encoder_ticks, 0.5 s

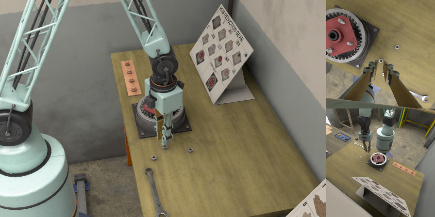R joints 91 24 137 2 20 -22, 28 -501 868, 1 1 -100, -94 -33 -1, 22. Torso joints 29. Camera -1043 -289 1938, 74 -15 -65, -21 -98 -1
3079,2318,3602,2066,2276,1802,22,29

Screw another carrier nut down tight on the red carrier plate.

3074,2327,3607,2043,2258,1823,22,29
